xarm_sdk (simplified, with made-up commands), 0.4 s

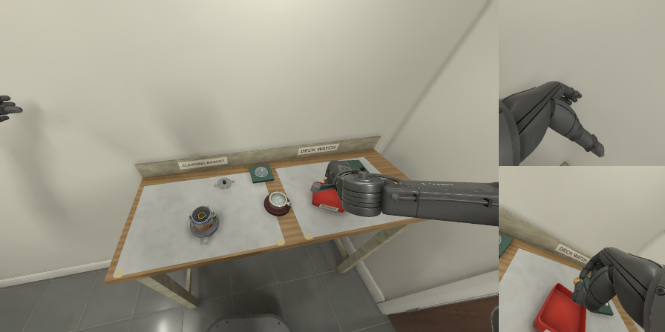R 482 -261 123, 38 -6 -93, 87 -31 37, 2, tips 15 28 91, 15 47 92, 6 37 56, -8 35 50, -18 34 45. L 500 501 366, 79 -58 -22, -58 -81 3, 81, tips 13 10 103, 18 -89 104, 3 -90 105, -11 -90 102, -24 -88 86. Base. Camera 135 -2 518, 72 -2 -69, -3 -100 0
right.set_servo_cartesian([482.5, -260.6, 123.0, 158.0, -3.8, 72.0])
right.set_gripper_position(17)
right.move_thumb(14.7, 27.6, 90.7)
right.move_index(15.4, 46.9, 92.0)
right.move_middle(5.7, 36.7, 55.9)
right.move_ring(-8.0, 34.8, 49.7)
right.move_little(-18.4, 33.9, 45.0)
left.set_servo_cartesian([499.9, 501.2, 366.5, 171.3, -77.0, -27.3])
left.set_gripper_position(850)
left.move_thumb(12.7, 10.3, 103.3)
left.move_index(17.7, -89.0, 104.3)
left.move_middle(3.4, -89.5, 105.3)
left.move_ring(-10.5, -90.1, 102.1)
left.move_little(-23.6, -87.9, 85.7)
base.move(0.0, 0.0, 0.0)

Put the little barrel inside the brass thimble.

right.set_servo_cartesian([459.5, -148.9, 121.8, 158.1, -2.8, 91.8])
right.set_gripper_position(0)
right.move_thumb(14.9, 30.6, 89.2)
right.move_index(15.9, 43.4, 90.2)
right.move_middle(5.6, 36.7, 56.5)
right.move_ring(-8.1, 34.9, 49.7)
right.move_little(-18.2, 33.9, 44.9)
left.set_servo_cartesian([499.8, 501.3, 366.4, 171.1, -77.0, -27.1])
